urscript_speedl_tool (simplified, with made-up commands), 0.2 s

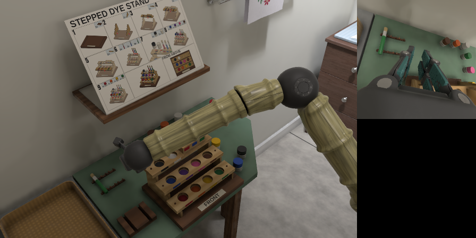R -203 836 809, -27 73 63, 84 -15 52, 21. Base. Camera 976, -3 63 77, 100 4 0

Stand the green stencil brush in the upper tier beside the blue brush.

speedl(in_tool([-0.015, -0.185, 0.116, 0.08, -0.72, -0.17]), a=5)
rq_move(207)
set_base([0.000, 0.000, 0.00])
